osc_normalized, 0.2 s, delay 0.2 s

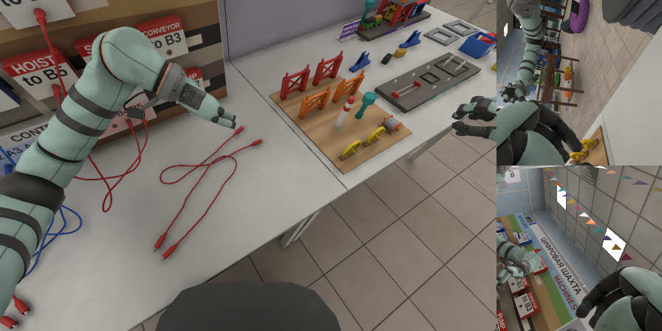R 407 -309 261, 54 67 -50, -3 62 79, 7, tips 15 26 91, 15 53 92, 5 36 62. L 493 47 161, 33 -41 -85, 58 80 -16, 7, tips 15 -26 90, 15 -54 91, 6 -37 63. Base. Head 0 46. Camera 178 -2 501, 52 0 -85, 0 -100 0

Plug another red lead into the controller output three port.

[0.000, 0.000, 0.000, 0.000, 0.000, 0.000, 0.83, 0.000, 0.000, 0.000, 0.000, 0.000, 0.000, 0.000, 0.000, 0.000, 0.210, 0.008, -0.225, 0.068, -0.043, -0.056, 0.82, 0.000, 0.000, 0.000, 0.000, 0.000, 0.000, 0.000, 0.000, 0.000, 0.000, 0.000, 0.000, 0.000, 0.000]
